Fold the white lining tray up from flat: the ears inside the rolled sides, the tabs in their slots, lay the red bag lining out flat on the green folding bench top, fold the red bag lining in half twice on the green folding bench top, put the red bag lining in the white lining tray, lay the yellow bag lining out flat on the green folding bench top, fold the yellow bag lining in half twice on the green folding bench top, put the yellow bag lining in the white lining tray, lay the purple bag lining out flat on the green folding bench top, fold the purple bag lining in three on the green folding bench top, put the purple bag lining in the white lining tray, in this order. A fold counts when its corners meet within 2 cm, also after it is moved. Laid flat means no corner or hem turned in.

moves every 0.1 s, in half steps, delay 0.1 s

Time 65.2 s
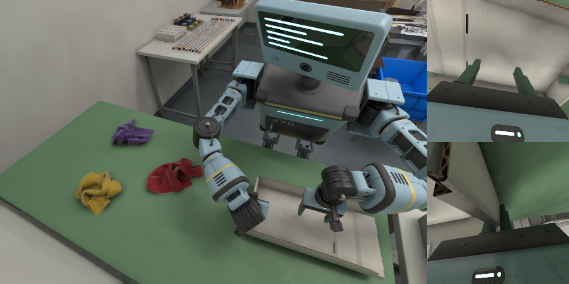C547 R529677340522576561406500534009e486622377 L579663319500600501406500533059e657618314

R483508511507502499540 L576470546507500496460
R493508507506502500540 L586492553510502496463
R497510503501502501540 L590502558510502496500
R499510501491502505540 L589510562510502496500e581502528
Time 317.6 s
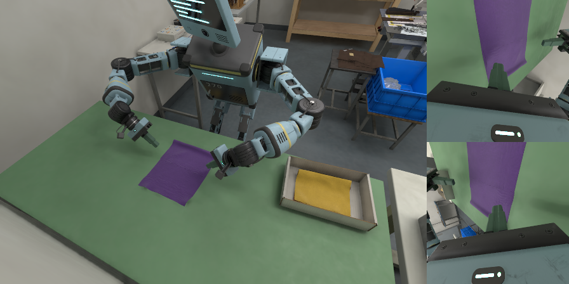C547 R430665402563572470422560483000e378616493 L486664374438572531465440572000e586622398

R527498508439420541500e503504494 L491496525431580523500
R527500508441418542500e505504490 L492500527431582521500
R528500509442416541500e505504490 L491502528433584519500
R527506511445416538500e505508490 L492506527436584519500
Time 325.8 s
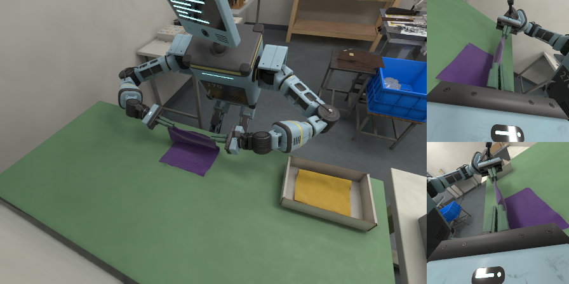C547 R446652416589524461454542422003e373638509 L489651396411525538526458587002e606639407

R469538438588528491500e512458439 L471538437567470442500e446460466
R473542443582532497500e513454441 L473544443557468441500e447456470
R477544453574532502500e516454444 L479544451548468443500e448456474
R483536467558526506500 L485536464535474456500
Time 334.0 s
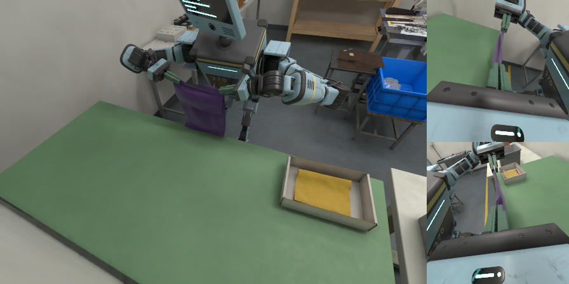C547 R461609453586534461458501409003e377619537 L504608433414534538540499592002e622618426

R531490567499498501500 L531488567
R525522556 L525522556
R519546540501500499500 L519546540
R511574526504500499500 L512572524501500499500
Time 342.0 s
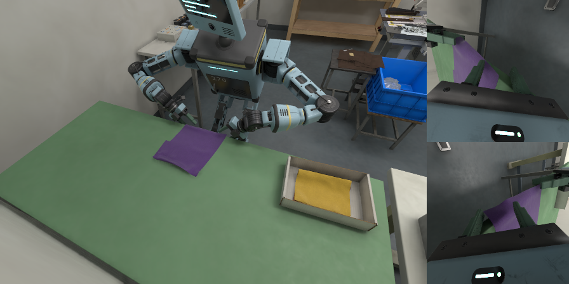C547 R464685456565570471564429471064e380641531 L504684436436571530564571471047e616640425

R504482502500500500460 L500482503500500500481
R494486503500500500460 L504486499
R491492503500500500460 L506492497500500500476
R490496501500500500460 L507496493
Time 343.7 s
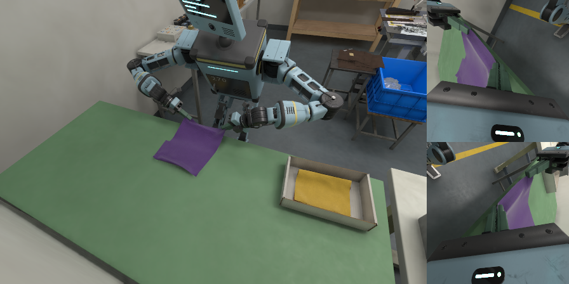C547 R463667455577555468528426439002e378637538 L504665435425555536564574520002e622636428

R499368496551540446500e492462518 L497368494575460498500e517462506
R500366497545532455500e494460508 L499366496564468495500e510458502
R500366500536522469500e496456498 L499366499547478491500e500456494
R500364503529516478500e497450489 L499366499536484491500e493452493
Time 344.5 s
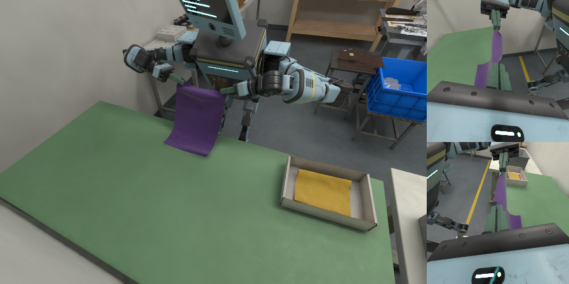C547 R462610454585536462472472408002e377616535 L504609434415536538549528582002e621616426

R503368503524512485500e512440472 L500366500527488491500e471440489
R503370506524510485500e515438472 L500370503527488491500e469436493
R505382514522510488500e515440481 L505382511523490492500e476440501
R511400526519508491500e514446492 L512400524519492493500
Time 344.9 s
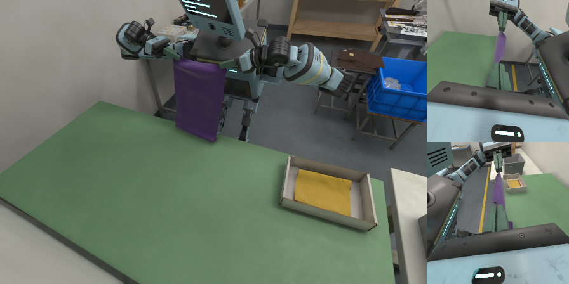C547 R463582455586535462463492408002e380603530 L504580435415535539544508590002e614602424

R520438542510506493500e505472506 L519438543511496495500e496478504
R525480553e497500514 L524478554506498497500e511502506
R520534547 L523534547e532526511
R515578533 L516578534e546540517
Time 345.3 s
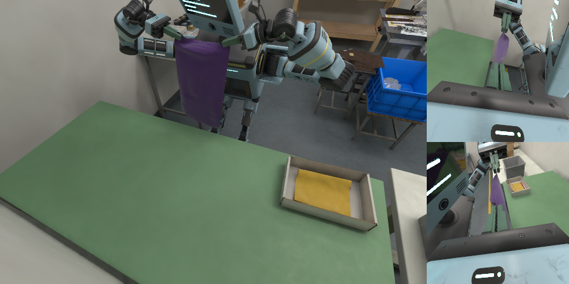C547 R467572465586534461459499409002e380601533 L508570444414535538541500591002e617601426

R509612521 L511612523e553552521
R507628516 L508628517e552560523
R507634513501500501500 L508634514e547554527
R507634513 L508634514
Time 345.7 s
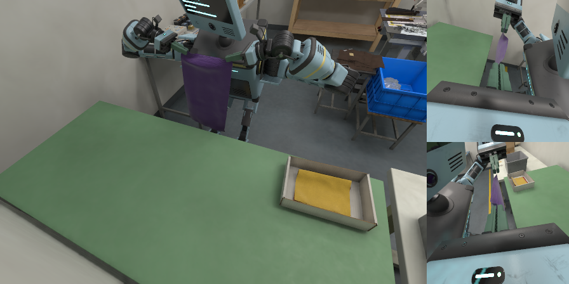C547 R469596469586533461459499409002e377613545 L510595449414534538541500591002e628613431

R504630510506500500500 L507630513503500497500
R503634509510502499500 L504634510509498495500
R500632503516506496500 L503630503514494492500
R499632501523510492500e502532523 L503630500520490486500e516528517
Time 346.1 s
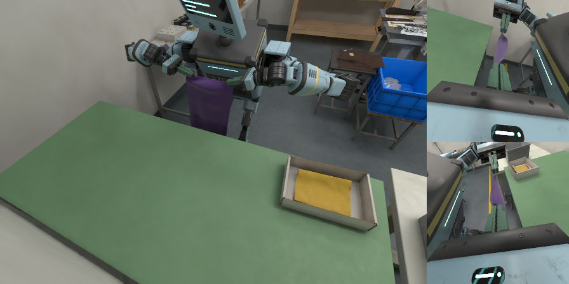C547 R470624472586535462458504409002e377623552 L511623452415534539540495592002e634623437

R499628499527512491500e503528511 L501628499523488484500e507524510
R496626496531514492500e501530501 L499626496525488482500e499526501
R493620490537516493500e502530490 L496620490530484477500
R491610481547522491500e501524477 L495610483539478469500
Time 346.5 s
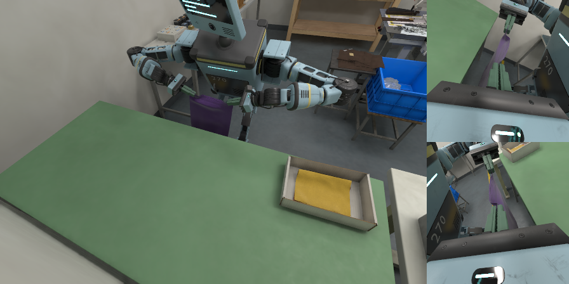C547 R470648471585536462452522415002e377628554 L511647451415536538532478592002e635627438

R487590471564530492500e498508460 L490590471549468459500
R481574463575538492500e499496449 L484574463555462451500
R476556454574540494500e500490442 L482556454554462449500
R475542450567538495500e502488441 L479542448548462452500
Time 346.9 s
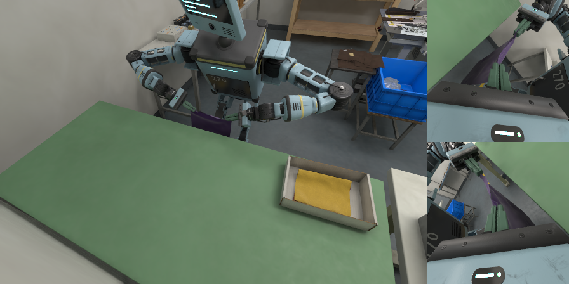C547 R467670465579549463439562451002e377630543 L508669444420549535496438578002e627629431

R475526444555534497500e505484438 L476528443538466459500
R473516440547532500500 L475518438529470464500
R472510438538526500500 L472512438523476472500
R472506438528520498500 L472506438519480479500
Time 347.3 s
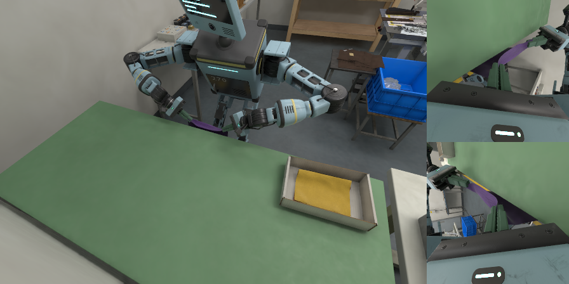C547 R461676452571562467433574494002e378627530 L503674432429562532460426554002e616626423

R472502438520514498500 L472504438515484486500
R473502443514512498500 L475502441512488492500
R480502456509508497500e509498469 L480502456507492496500
R487500468504506499500 L485500470504494496500
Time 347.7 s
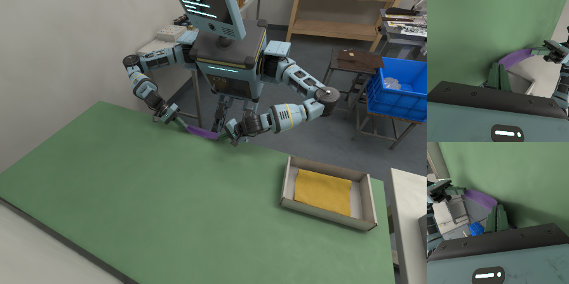C547 R456677440569565469435575512002e381627522 L497675419431565532448425541002e609626419

L492500486
R497500497 L497500494500498500500
hold
hold
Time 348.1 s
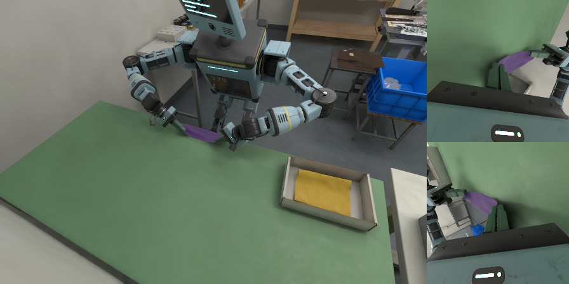C547 R454676437569565469435575513002e381627521 L496675416431566531446425539002e607626419

hold
B503500500
B511500500
B525500500
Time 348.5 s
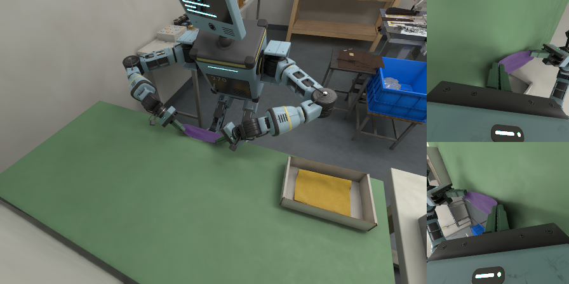C547 R454676436569565469435575513002e380627519 L495675416431566531447425540002e607626417

B540500500
B551500500
B558500500
B561500500
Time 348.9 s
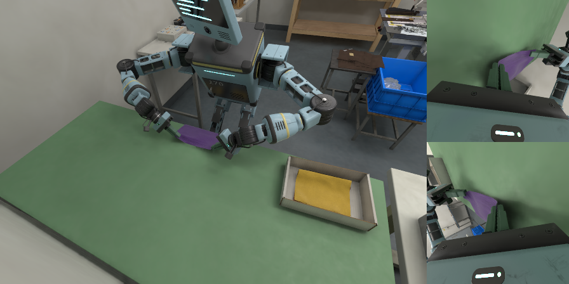C547 R447676420569565469435575513002e372627501 L488675400431566531446425539002e599626399

B559500500
B553500500
B544500500
B532500500
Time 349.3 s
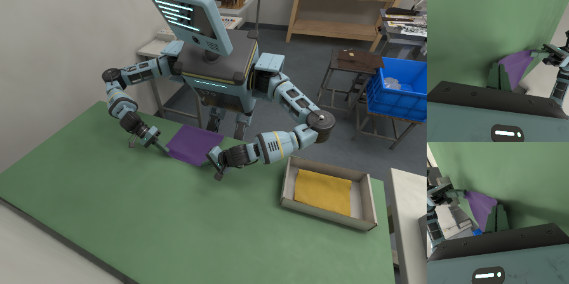C547 R437677399569565469435575513002e364627484 L479676379431566531446425539002e591626382

B516500500
hold
hold
hold
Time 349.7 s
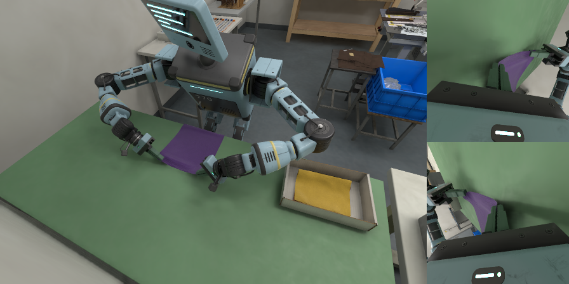C547 R434677392569565469435575513002e361627476 L475675371431566531447425539002e587626374

hold
hold
hold
hold
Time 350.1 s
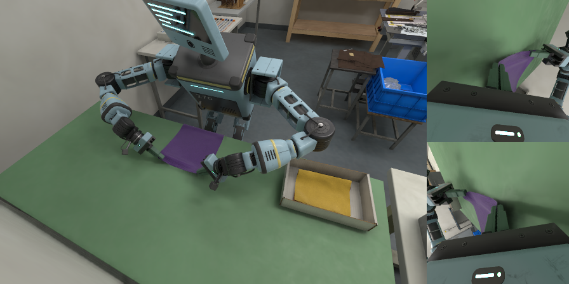C547 R434677392569565469435575513002e361627476 L475675372431566531446425539002e587626374

hold
hold
hold
hold
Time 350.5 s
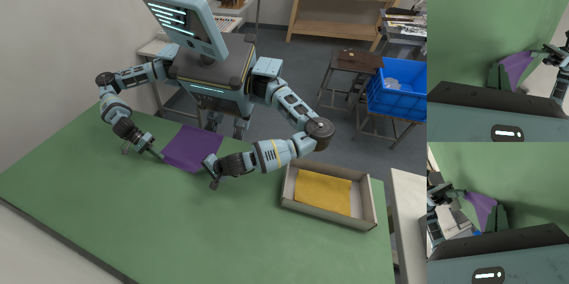C547 R434676392569565469435575513002e361627476 L475675372431566531446425539002e587626374

R495500489 L495500489
R488500473501502499500 L488500473501498499500
R480502456504502499500 L480502456
R473502443503502500500 L476504443503496497500
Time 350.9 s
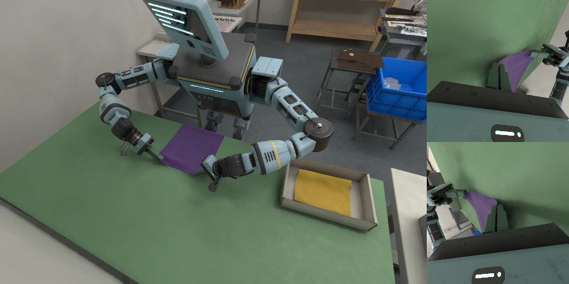C547 R432677388569565469435575514002e362628472 L474675368431566531446425539002e584627373

R472502436503504500500 L472504436503496497500
R471502434504504499500e523502454 L471504434503496497500e450502484
R469502435504504499500 L469502435
R469500435504504502500 L471502434500496497500
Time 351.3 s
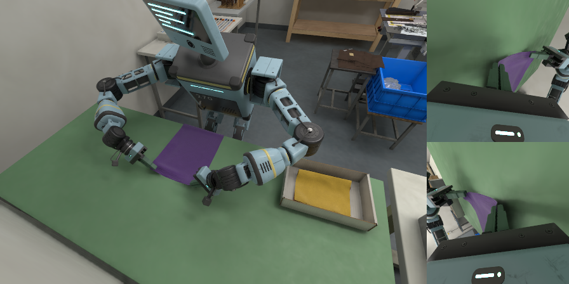C547 R426677374569566470436575518002e367629462 L468676354432566531444425536002e573629369

R472504438504504502500 L471504437503496497500
R475504441504506499500 L473504440503496497500
R476506446504506499500 L476506446503494497500
R477504450506506500500 L477506450503494494500
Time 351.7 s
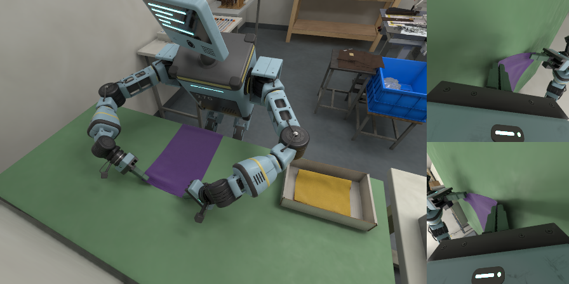C547 R421678363568567470437574522002e372631455 L462677342432567531442426533002e564630368

R479506454506504500500e535498456 L479506454503494494500e441498498
R481506457503504500500e537498457 L480506456503494497500e442498500
R484506466503504500500 L485504464501496499500
R489504477503504500500 L489504477501498499500
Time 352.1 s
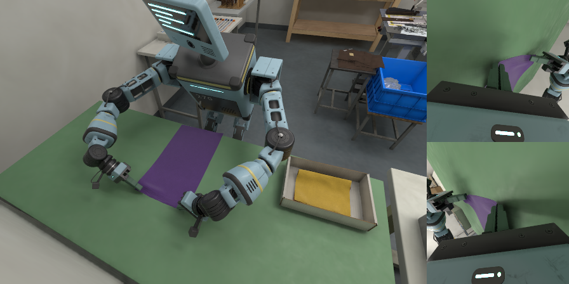C547 R416679351567568470438574526002e381631443 L457678331433568530439427529002e549631368

R495502489 L495502489
hold
hold
hold
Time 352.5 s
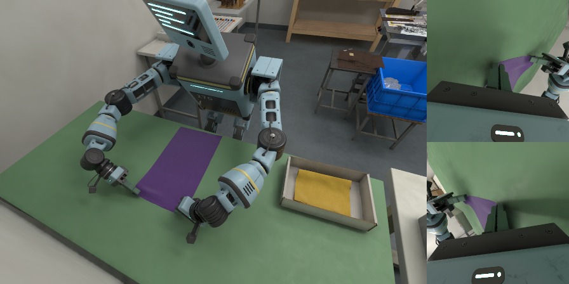C547 R415679349567568470438573528002e383632442 L456678329433568530438427528002e546631368

hold
R501492504489490500500 L501492504491508508500
R503482509472478499500 L504482510481520521500
R505470520449466499500 L509470521468532539500
R510458531432456498500 L513458532458542551500
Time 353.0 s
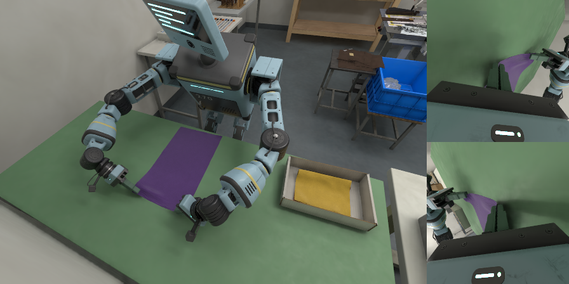C547 R415677350570563468436576510002e379634446 L457676331429564530450424541002e553633368

R514448539424454498500e460530557 L517450542450542558500e579530508
R517444544418456498500e466532557 L518444549447540561500e579532514
R520444553417458499500e469538560 L521444557443536559500e576538519
R522444559416462502500e476540559 L524442563440532559500e571540523
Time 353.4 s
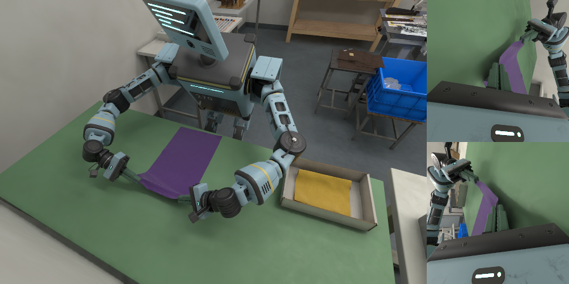C547 R418667358581545462442568455002e373639455 L460666338417545533492433573002e566638370

R526444566415466506500e478538562 L528444573436528558500e574538529
R529444572412468509500e480536563 L530444579432524553500e573536533
R529458574415470515500e484532559 L532458583428522546500e564530533
R528478573417472523500e489526552 L530476579425522537500e553522530
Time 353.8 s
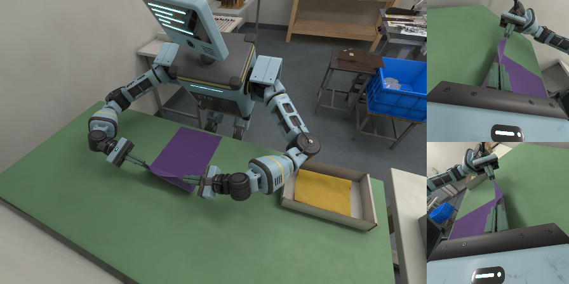C547 R424654374590523463459514410002e367649472 L467653356409524534531486594002e585648377

R526498569420472534500e492520546 L528498573420524529500e547514527
R526518563424472542500e492514541 L526518569415522520500e542506524
R525530559428472549500e490504537 L526528566412524512500e538496519
R524538557432470553500e491498534 L526536563415528503500e531488512
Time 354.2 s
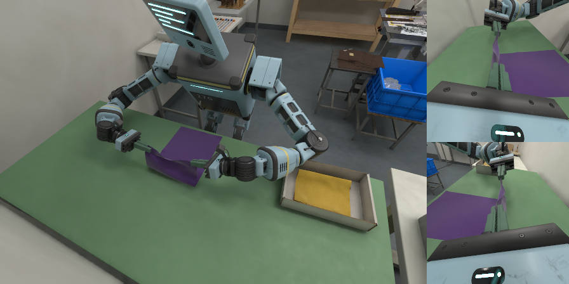C547 R430655388591527468483453413002e365652481 L473654371410527533542547577002e595649383

R522548556438468556500e489494529 L525546559417532496500e522484506
R524554552443466556500e492494524 L525554553421534492500e517486503
R521562546449464554500e495498518 L524560546428534491500e511492503
R520564539456466547500e498502513 L523564539438532493500e507496504
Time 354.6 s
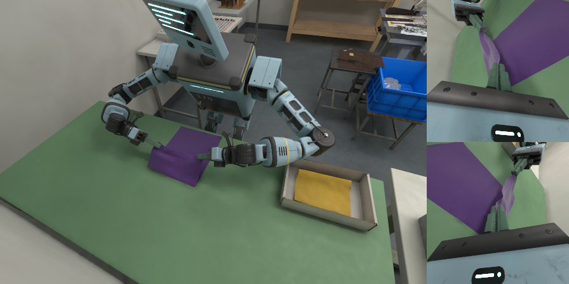C547 R435665400583549472528421445002e363651487 L478664383418549530556579526002e599646384

R516556529469474534500e500502508 L518554530453526494500
R511538520479482525500 L512536519469520493500
R505520511490490512500 L507520510485510495500
hold
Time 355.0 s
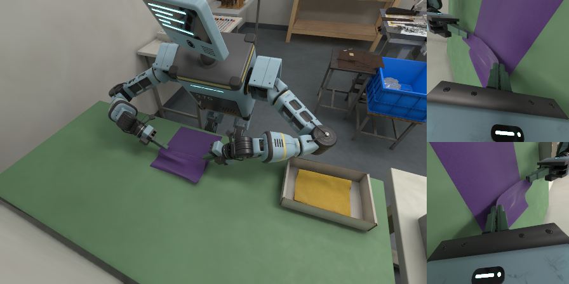C547 R438675406574562474554422469002e363651488 L482674389426561526561578490002e599646385

R500500500500500500500 L500500500500500500500
hold
hold
R498506507498498504500 L500506506496504498500
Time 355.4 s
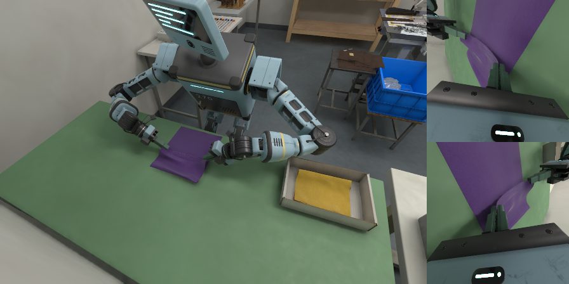C547 R438675406574562474554422470002e363651488 L482674389426562526561578490002e599646385

R498512516497496508500 L501512513492506497500
R499516525494494511500 L505516523489510494500
R502518531494494514500 L508518529487510493500
R503516530495494513500 L506516527489508494500
